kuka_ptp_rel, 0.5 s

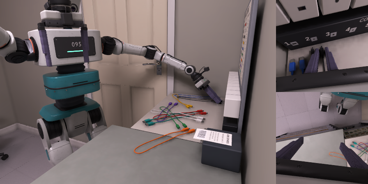R joints 131 36 -96 109 -53 97 -107, 350 -128 1133, 0 0 -100, 0 100 0, 128. L joints 50 74 -71 59 98 -23 -8, 569 681 818, 69 17 -71, 24 -97 0, 21. Torso joints 351. Base. Camera 1013 -391 1193, -71 64 -27, 68 73 -4

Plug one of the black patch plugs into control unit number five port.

R: PTP_REL {A1 0.02, A2 0.07, A3 0.01, A4 0.10, A5 0.01, A6 -0.02, A7 0.03}
L: PTP_REL {A1 0.44, A2 1.12, A3 -0.28, A4 1.76, A5 -1.43, A6 -0.25, A7 1.91}
L: GRIP(0.0)
